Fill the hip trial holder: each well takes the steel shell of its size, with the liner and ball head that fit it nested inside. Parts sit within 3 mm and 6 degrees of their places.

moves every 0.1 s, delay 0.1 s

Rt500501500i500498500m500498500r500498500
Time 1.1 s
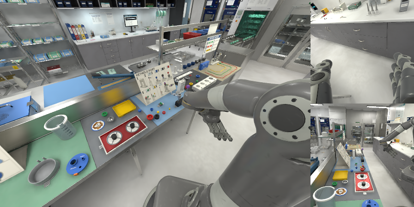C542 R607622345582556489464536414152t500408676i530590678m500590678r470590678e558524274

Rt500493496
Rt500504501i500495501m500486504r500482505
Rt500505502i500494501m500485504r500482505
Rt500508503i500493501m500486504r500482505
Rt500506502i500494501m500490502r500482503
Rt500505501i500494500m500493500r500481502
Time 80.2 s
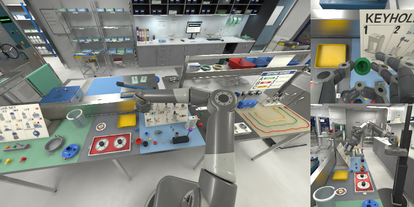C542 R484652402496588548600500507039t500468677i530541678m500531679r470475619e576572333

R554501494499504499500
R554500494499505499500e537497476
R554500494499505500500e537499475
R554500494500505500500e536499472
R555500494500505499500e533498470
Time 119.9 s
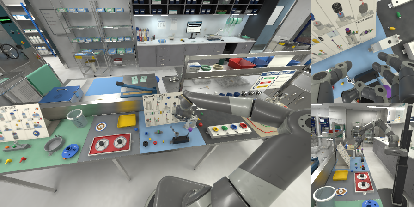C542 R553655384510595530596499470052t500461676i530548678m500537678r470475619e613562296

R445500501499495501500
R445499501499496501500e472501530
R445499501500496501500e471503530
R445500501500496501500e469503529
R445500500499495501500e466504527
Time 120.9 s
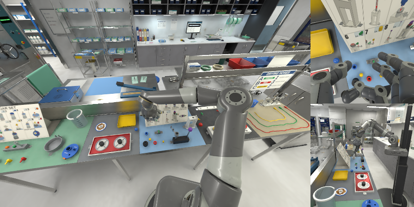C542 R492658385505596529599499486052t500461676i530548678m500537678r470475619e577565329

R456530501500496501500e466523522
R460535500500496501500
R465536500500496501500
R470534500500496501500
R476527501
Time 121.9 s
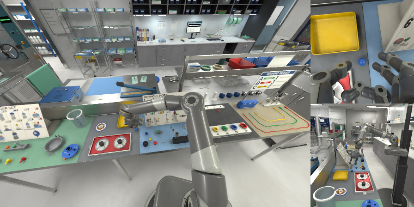C543 R460684385501596529600500497052t500461676i530548678m500537678r470475619e549583343

hold
hold
hold
R500499500
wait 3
R500510499e500509503
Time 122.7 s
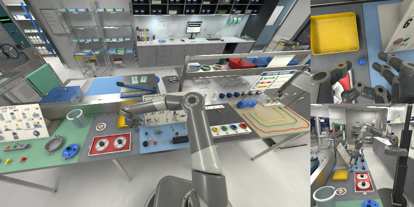C542 R460683385501596529600500497052t500461676i530548678m500537678r470475619e549583343

R500521499e499514505
R500526499e498516506
R500523500
R501519499
R500514499
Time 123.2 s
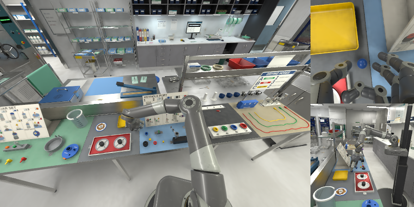C542 R460695385501596529600500497052t500461676i530548678m500537678r470475619e548590345

R500508499
hold
hold
Rt500512500i500488500m500490500
Rt500516500i500487500
Ri500487500m500490500
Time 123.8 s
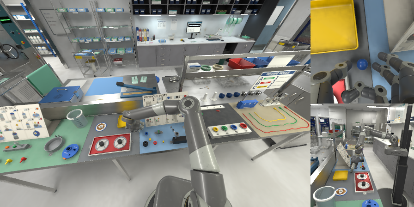C542 R460697385501596529600500497048t500463676i530546678m500535678r470475619e548592346

Ri500492500m500490500
Rm500493500
Rt500503500m500493499
Rt500504499m500490498
Rt500506499m500487497
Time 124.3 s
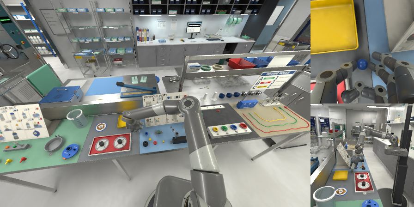C542 R460697385501596529600500497026t500475676i530533678m500524679r470475619e548592346

Rt500508498m500486496
Rt500510498m500485495
Rt500512497m500484494
hold
R501499500
R501487501
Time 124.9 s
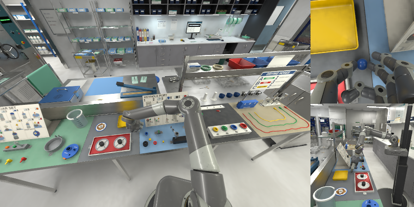C542 R460697385501596529600500497023t500476677i530532678m500522679r470475619e548592346

R500473501
R500459500500502500500
R500450500500503500500e504474490
R501446500500503500500e504472488
R503445500500504499500e503471487
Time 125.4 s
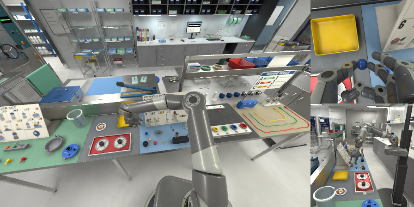C542 R460677385501596529600501495023t500476677i530532678m500522679r470475619e550582343

R510446500500504499500e508471485
R520451500501504499500e517472484
R535463500501504500500
R546476500500503500500
R553489501500503499500
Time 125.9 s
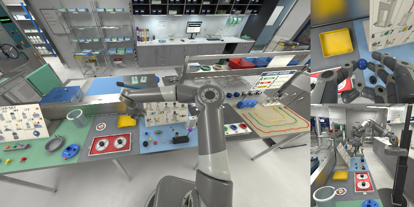C542 R469654385504595531599500488023t500476677i530532678m500522679r470475619e559567334

R555497500500504499500e542491482
R555500500500504499500e543496482
R556500500500504499500e541495479
R556500500500504499500e539495477
R555500500500504500500e538496475
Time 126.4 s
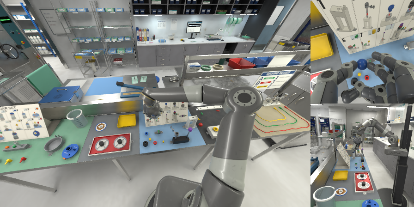C543 R502650385506595531598500481023t500476677i530532678m500522679r470475619e582561323

R555500500500504500500e536497473
R556500500500504499500e533497472
R556500499500504499500e531498471
R555500500500503499500e530499471
R555501500500503499500e528501470
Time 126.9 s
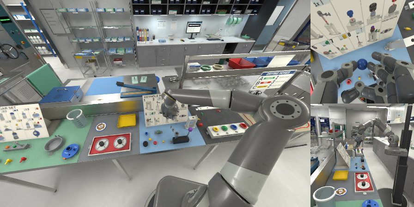C542 R533650384509595531597500474023t500476677i530532678m500522679r470475619e602560308

R555500500501504499500e525502470
R554500499501504499500
R555500499500504500500
R555501500500504500500e519504471
R555500500501504499500e518505473
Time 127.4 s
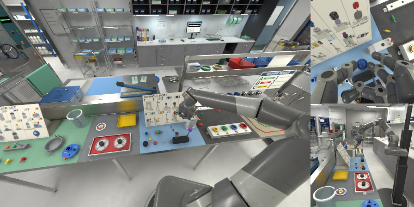C542 R563650384511594531595500468023t500476677i530532678m500522679r470475619e616561290

R555500500501504499500e516505474
R555500500500504499500e513505475
R555500500500504499500e511505477
R555500500501504499500e511506478
R555500500501504499500e510506480
